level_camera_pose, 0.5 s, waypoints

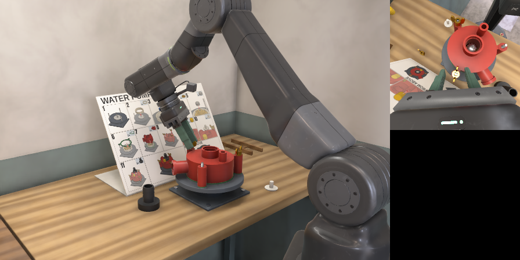R -7 351 1073, 49 87 -11, -22 0 -97, 47. Base. Camera 484, 0 28 96, 100 -1 0
R498588518549587489478500403047 B500500500

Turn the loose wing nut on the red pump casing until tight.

R498587518531595493516488402047
